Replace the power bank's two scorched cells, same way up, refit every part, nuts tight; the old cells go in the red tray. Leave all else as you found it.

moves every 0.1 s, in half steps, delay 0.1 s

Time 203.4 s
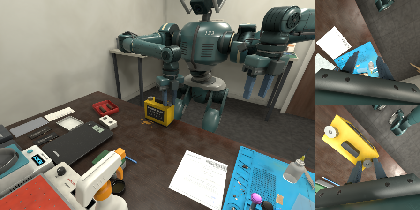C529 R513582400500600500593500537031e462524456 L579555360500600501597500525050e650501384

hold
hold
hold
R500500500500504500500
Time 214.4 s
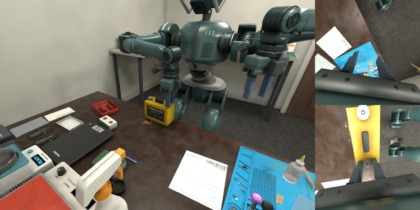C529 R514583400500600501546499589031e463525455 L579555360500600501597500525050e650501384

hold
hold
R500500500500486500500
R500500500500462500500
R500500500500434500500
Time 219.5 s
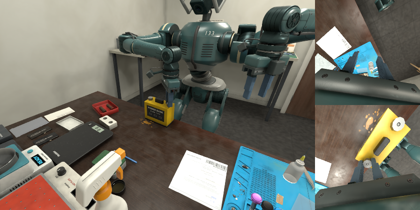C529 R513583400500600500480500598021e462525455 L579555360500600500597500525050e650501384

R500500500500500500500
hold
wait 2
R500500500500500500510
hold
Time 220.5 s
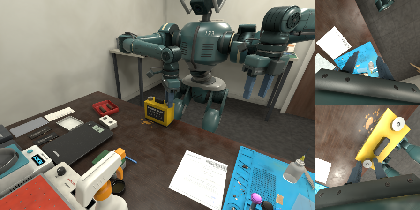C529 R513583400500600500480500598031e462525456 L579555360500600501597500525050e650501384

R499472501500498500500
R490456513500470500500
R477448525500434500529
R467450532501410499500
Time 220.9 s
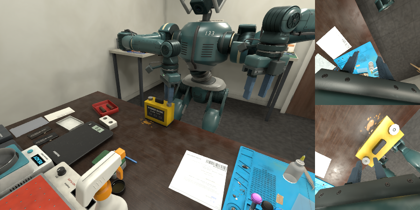C529 R512576402500600500465500594031e461522457 L579555360500600501597500525050e650501384

R464460535503398500500
R462468539501394501500
R459472542500394500500
R457474544501396499500
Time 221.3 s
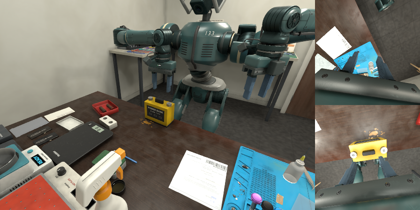C529 R504567410500600500410500544060e454519464 L579555360500600501597500525050e650501384

R454476547501394499500
R454478547500394500500
R454478547500396500500
R454476550503398500500
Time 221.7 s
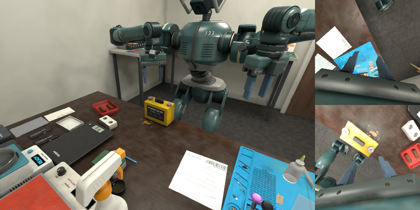C529 R494562420500600499406500467060e447518476 L579555360500600501597500525050e650501384

R452476551503404500500
R458480543500432500500
R467484532500464500500
R481490518500486500500
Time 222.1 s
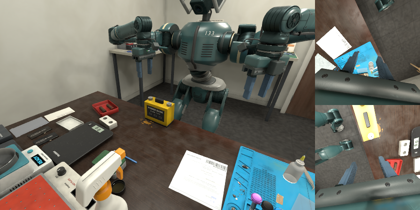C529 R484557430500600500440500420060e442519489 L579555360500600501597500525050e650501384

hold
hold
hold
hold
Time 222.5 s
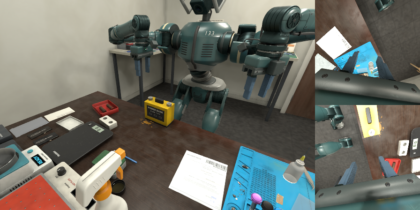C529 R483556431500600500443500418060e441519492 L579555360500600501597500525050e650501384

hold
hold
hold
hold
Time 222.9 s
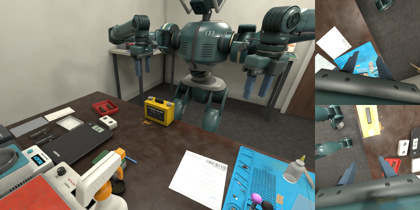C529 R483556431500600500442500418060e441519492 L579555360500600501597500525050e650501384

hold
hold
hold
hold
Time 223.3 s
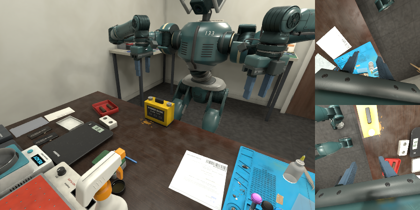C529 R483556431500600500442500418060e441519492 L579555360500600501597500525050e650501384

done
